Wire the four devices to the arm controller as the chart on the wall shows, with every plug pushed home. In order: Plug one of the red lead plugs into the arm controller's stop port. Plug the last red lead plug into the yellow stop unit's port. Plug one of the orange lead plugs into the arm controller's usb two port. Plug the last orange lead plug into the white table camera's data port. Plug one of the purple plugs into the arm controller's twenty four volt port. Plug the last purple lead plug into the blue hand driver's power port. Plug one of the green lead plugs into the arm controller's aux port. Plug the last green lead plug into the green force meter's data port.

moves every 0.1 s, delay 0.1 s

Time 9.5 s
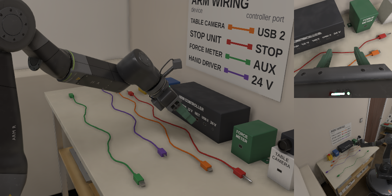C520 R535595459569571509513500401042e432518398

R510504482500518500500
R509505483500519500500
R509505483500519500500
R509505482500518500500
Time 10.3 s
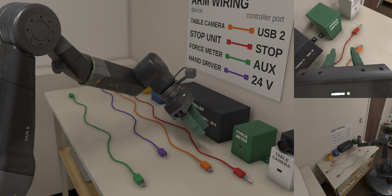C520 R544600444563572471458501409040e443522408

R508505482500518500500
R509505481500518500500
R513507480500517501500
R517509479500517501500
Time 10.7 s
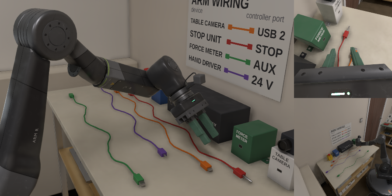C520 R548602436553572455434500424040e451526412

R521510478500516500500
R522511478500514500500
R519510481500511500500
R515507486500507499500
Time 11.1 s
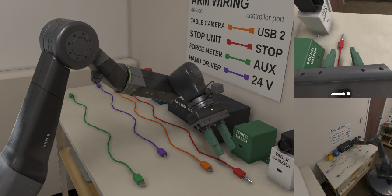C520 R556607427541573445420500440040e460531415

R507503492500504499500
R501500497
hold
hold
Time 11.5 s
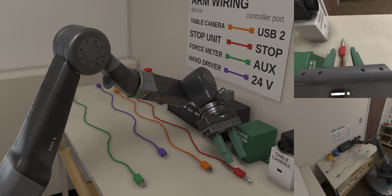C520 R561609424537573442416500446040e465533416

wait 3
R499498500
hold
hold
R498499500
hold
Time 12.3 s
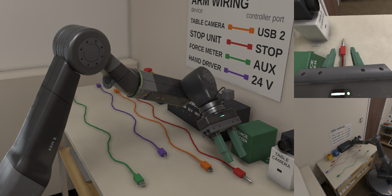C520 R561609424537573442416500446040e465533416

R500502499500499500500
R501507497500497500500
R502511495500496500500
R502513495500496500500
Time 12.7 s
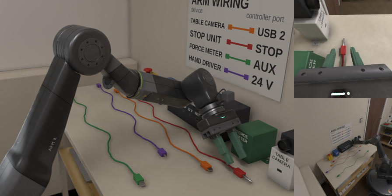C520 R561611423539573443417500444040e465533415

R503513495500496500500
R502511496500496500500
R501507497
R500503498500499500500
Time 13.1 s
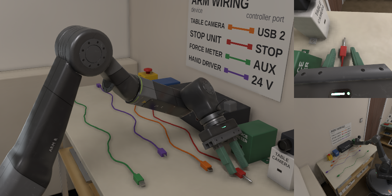C520 R563617422542573445421500439040e466534415

hold
hold
R498499500500500500460
hold
hold
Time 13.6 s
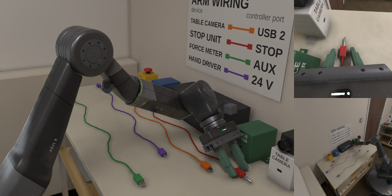C520 R563617421542573446421500438040e466534415

R499498499
hold
hold
R498499500
R495496505500497500500
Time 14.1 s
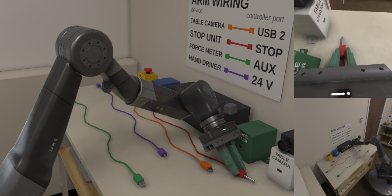C520 R563617421542573446421500438017e466534415

R490491510500493500500
R484487515500490499500
R481486520500488500500
R479487524500487500500
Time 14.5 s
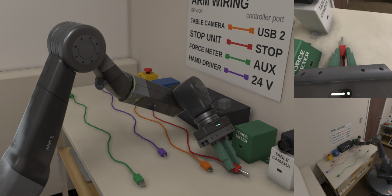C520 R559614425547572450427500431017e461531414

R478489527500485500500
R478492531500484500500
R478495535501484500500
R478497537501483500500
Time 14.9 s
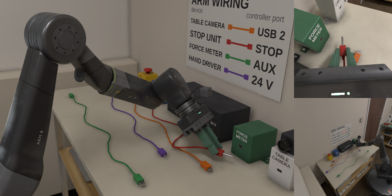C520 R550610438557572461445499417017e451526412

R478498538500482500500
R478499538500483500500
R478499538500483501500
R478499538501482501500
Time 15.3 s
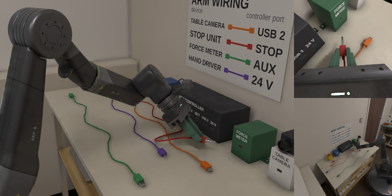C520 R539609457566572480471499404017e442523413

R477499538501482500500
R477499538500483500500
R477499538500483500500
R477499539501482500500
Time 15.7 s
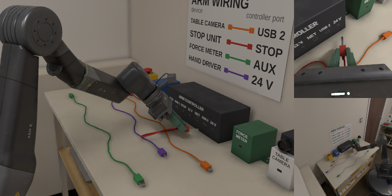C520 R529609474569572498498499400017e437523414

R477499539501482500500
R478499538500483500500
R481500536500483500500
R490501531501484500500
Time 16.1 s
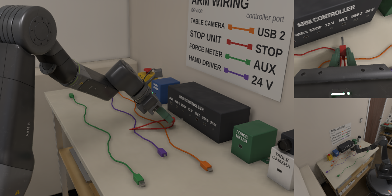C520 R520609490568572514521499402017e435523416

R500501525501486500500
R507502518500489501500
R509502511500492500500
R507500504
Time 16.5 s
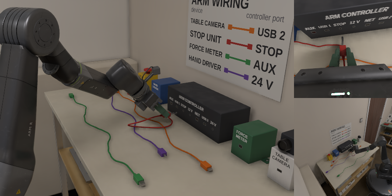C520 R520610502562573529543500410017e437525419

R502499500500499500500
hold
hold
hold
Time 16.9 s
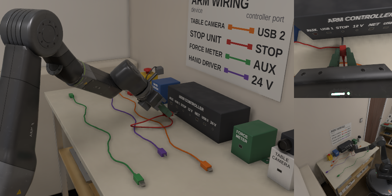C520 R521610503562573531545500411017e438525419

hold
R500500499
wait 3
R500498499
R502497499
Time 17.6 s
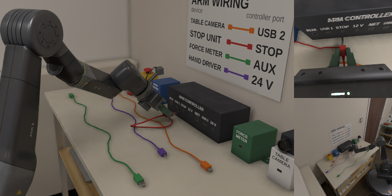C520 R521610503562573531545500411017e438525420

R504497500
R505497500501500500500
R504497500
R504498500
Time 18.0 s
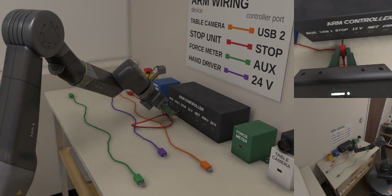C520 R523609503562572531545500411017e438525420

R505499501
R505499501
R504500501
R504500501
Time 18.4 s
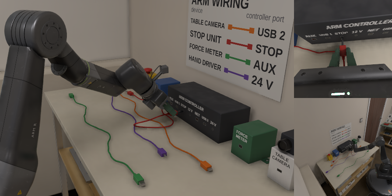C520 R525609504562572531545500411017e439526421

R504500501
R505501501
R505501501
R506500501
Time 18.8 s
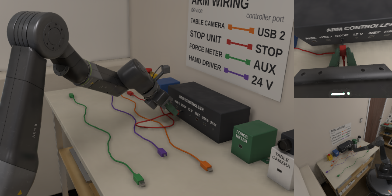C520 R527609505562572532546500411017e440526422

R506500501
R506501501
R505501501
R505500501
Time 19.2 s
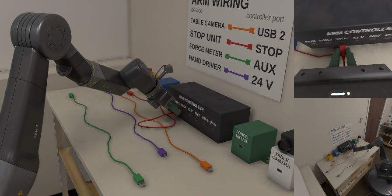C520 R529609506562572532546501411017e441527423

R507500502
R508500502
R508501503
R509501503
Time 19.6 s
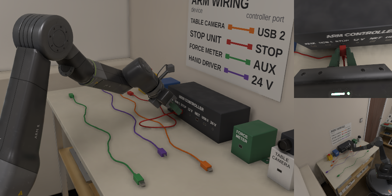C520 R530609507561573532545500411017e442528424

R509500503
R508500502
R500500499500500500500
hold
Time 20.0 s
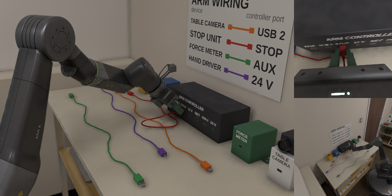C520 R532609507561573531545500411017e443529425

hold
R501500499
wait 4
R500500498
hold
hold
R500500498500501500523
hold
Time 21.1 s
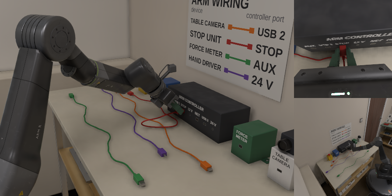C520 R532609507561572532546501411017e443528424

hold
hold
R499500499500500500500
hold
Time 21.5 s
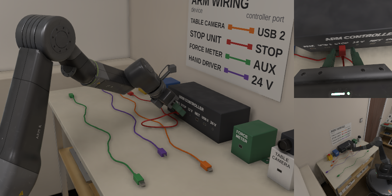C520 R532609507561572531545501411040e443528424

R496496498500498500500
R490491496500495500500
R483485494500491499500
R478481493501487499500
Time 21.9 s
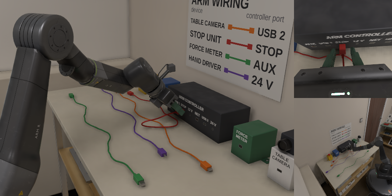C520 R530608506560572534548500413040e442527422

R475481498501485500500
R474486507500483500500
R475492518500482500500
R476496529501482500500
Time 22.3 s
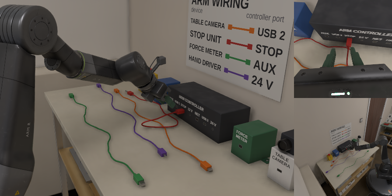C520 R518600507550571549570500428040e435522413

R477500535501482500500
R478502537501482500500
R478501536501481500500
R478501536501481500500
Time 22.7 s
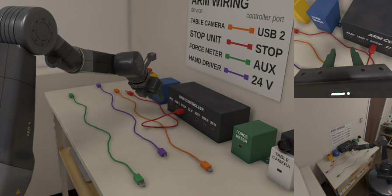C520 R508601523535571562587501450040e436524419

R477500535501481500500
R477501535501481499500
R478501535501481499500
R478501535500482500500
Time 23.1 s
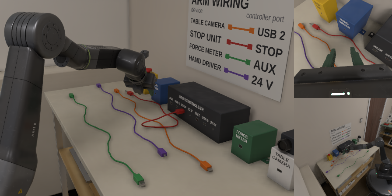C520 R498601539516570570597501477040e439529428

R477501534501482500500
R477501535501481500500
R480503536501481500500
R485506537501483500500
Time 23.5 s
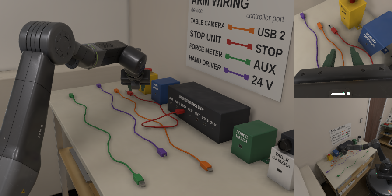C520 R488602555496569572600501505040e442537439

R489508537501484500500
R493510537501485500500
R497510533501487500500
R499509525501490500500
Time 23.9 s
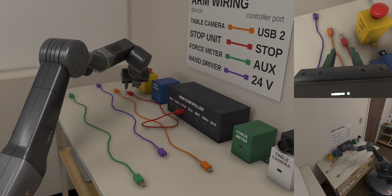C520 R484607572479569569596500529040e448552454

R499505515501494500500
hold
R500499500
hold
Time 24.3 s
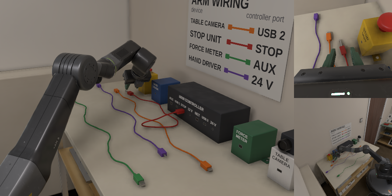C520 R483609578474568568593500536040e450557458

hold
hold
R499504502500501500500
R497509504
R496512506500502500500
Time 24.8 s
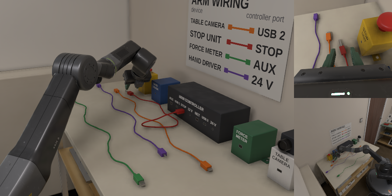C520 R484610578474568568593500536040e450558459

R497513506
R497512506500502499500
R497510505
hold
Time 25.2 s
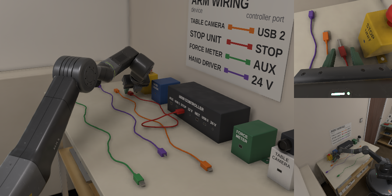C520 R482616581476569569594500533040e449560461

R500501500
hold
hold
R500499499500500500460
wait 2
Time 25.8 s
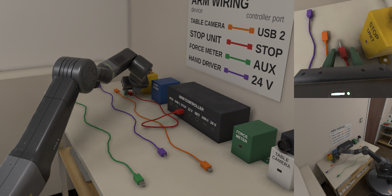C520 R482617582477569569595499533040e449561461

hold
hold
hold
R499498499501502501500
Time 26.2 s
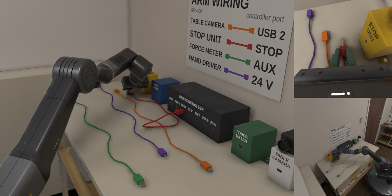C520 R482617582477569569595499533017e449561461

R499496499501506501500
R498494499501509501500
R497492499501511502500
R496492498501513503500
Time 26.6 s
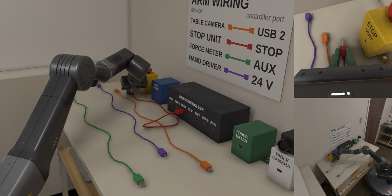C520 R482616582481567571597501525017e447558460

R496492498501514502500
R497492498501513502500
R497492499501513502500
R497492499501514502500
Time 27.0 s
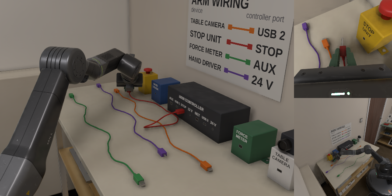C520 R480612582495566575600505503017e441551456

R497492498501514502500
R497493498501514503500
R497494498501515503500
R496496498501516503500
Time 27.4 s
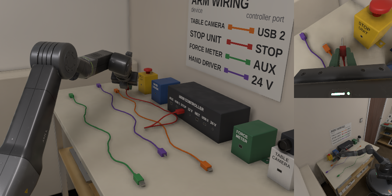C520 R479609581509565576598509481017e435548455

R495497499501517503500
R494497499502518503500
R495498499502518503500
R496498498502518503500
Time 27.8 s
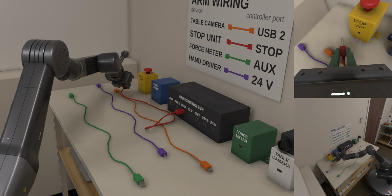C520 R477609581525564572589514457017e430547455

R496499498502519503500
R495499498502519503500
R496499498502518503500
R499499499501517503500
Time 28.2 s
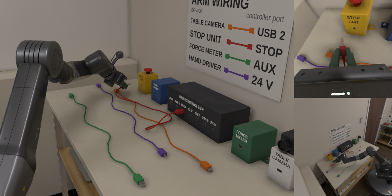C520 R475608580542564564573519434017e425549457

R503500501501516503500
R507501502502515503500
R511502503501513503500
R513502503501511502500
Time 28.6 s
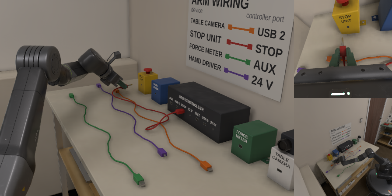C520 R477609581553565554554523419017e425555463

R512502503501509501500
R508500502501506501500
R503499500
hold
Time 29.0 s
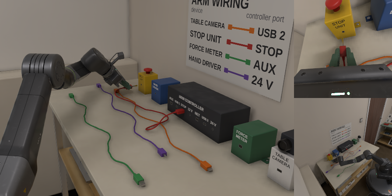C520 R481610583557566548543525414017e425560466

hold
hold
R501498499
R503497499
R505497499499500500500
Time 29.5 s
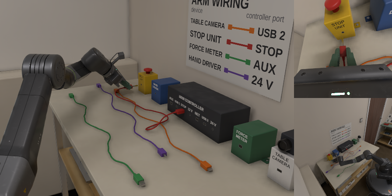C520 R481610583557566548544525414017e425560466

R505497499
R505497499500500499500
R505497500
R505498501
